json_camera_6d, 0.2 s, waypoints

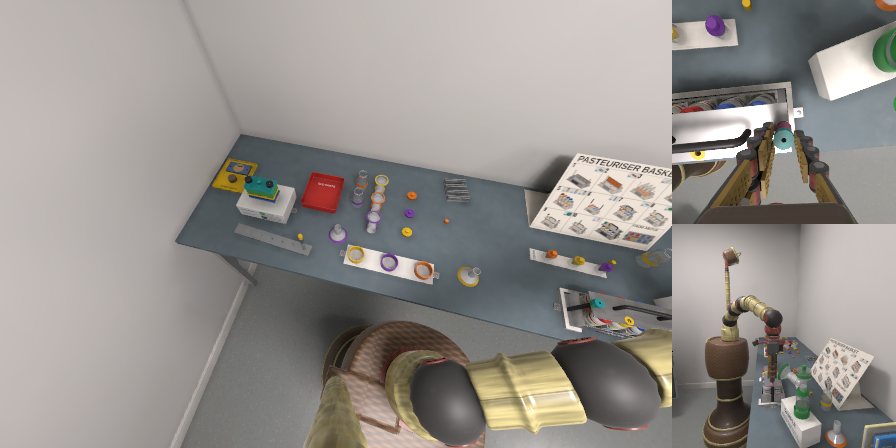R 1017 277 694, 0 48 88, 95 26 -14, 26. Base. Camera 894, -1 -47 -88
{"arm": {"position": [1.017, 0.277, 0.694], "rotation": [0.301, -0.839, 0.454, 0.954, 0.264, -0.145], "gripper": 0.026}, "base": [0.000, 0.000, 0.000]}

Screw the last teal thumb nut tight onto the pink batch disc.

{"arm": {"position": [1.018, 0.277, 0.698], "rotation": [0.301, -0.843, 0.445, 0.954, 0.262, -0.149], "gripper": 0.021}, "base": [0.000, 0.000, 0.000]}
